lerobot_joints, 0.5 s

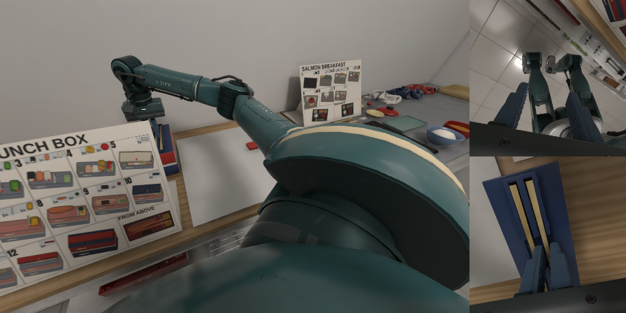R joints 88 34 -75 61 -98 101 -121, 593 -271 126, 0 1 -100, 53 84 1, 9. L joints 122 77 -92 132 -55 93 -126, 282 234 221, -4 -27 -96, -12 -95 28, 50. Torso joints 360. Base. Head -53 42. Camera 80 -67 444, 45 -59 -67, -80 -60 0
{"right_j1.pos": 87.9, "right_j2.pos": 33.8, "right_j3.pos": -75.3, "right_j4.pos": 61.0, "right_j5.pos": -97.9, "right_j6.pos": 100.6, "right_j7.pos": -121.4, "right_grip.pos": 8, "left_j1.pos": 121.8, "left_j2.pos": 77.0, "left_j3.pos": -92.4, "left_j4.pos": 132.4, "left_j5.pos": -54.8, "left_j6.pos": 93.2, "left_j7.pos": -126.4, "left_grip.pos": 45, "t1.pos": 359.7, "forward.pos": 0.0, "left.pos": 0.0, "turn_left.pos": 0.0, "pan.pos": -53.1, "tilt.pos": 42.0}

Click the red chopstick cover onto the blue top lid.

{"right_j1.pos": 87.6, "right_j2.pos": 48.9, "right_j3.pos": -72.3, "right_j4.pos": 76.6, "right_j5.pos": -94.9, "right_j6.pos": 104.5, "right_j7.pos": -101.9, "right_grip.pos": 44, "left_j1.pos": 121.8, "left_j2.pos": 77.0, "left_j3.pos": -92.4, "left_j4.pos": 132.4, "left_j5.pos": -54.8, "left_j6.pos": 93.2, "left_j7.pos": -126.4, "left_grip.pos": 45, "t1.pos": 359.7, "forward.pos": 0.0, "left.pos": 0.0, "turn_left.pos": 0.0, "pan.pos": -53.1, "tilt.pos": 42.0}
